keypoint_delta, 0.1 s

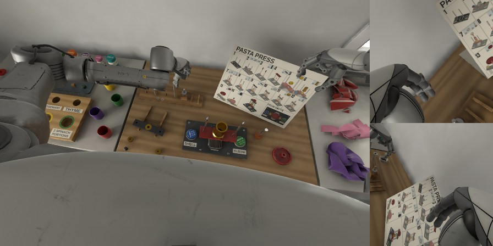R 435 428 352, 0 100 2, -44 -2 90, 58, tips 13 13 134, 26 88 136, 7 88 135, -11 44 71. L -14 598 499, 0 100 0, -48 0 -88, 70, tips 12 -8 134, 25 -94 135, 7 -94 136, -11 -43 71. Base. Head 9 66. Camera 1582, 0 91 41, 100 0 0

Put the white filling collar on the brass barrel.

R500500500498499505502500496t500499500i500500500m500501500r500500500 L463520535499500495500500505t500501500i500500500m500500500r500500500 B500500500
